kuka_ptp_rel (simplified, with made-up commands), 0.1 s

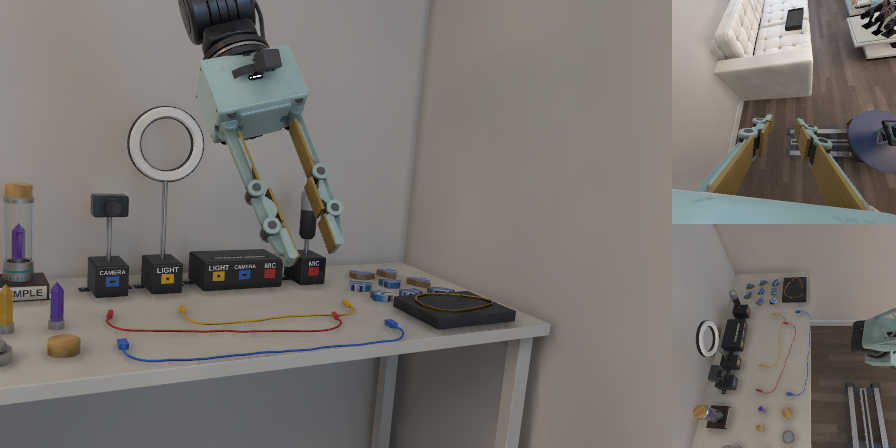R joints -32 33 123 -51 48 -6, 623 139 291, 18 -57 -80, -96 8 -27, 45. Torso joints 225. Base. Camera 247 -573 447, 50 85 -17, 87 -49 8

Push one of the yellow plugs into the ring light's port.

PTP_REL {A1 0.88, A2 0.39, A3 -2.36, A4 6.36, A5 0.31, A6 0.62}
GRIP(31.7)
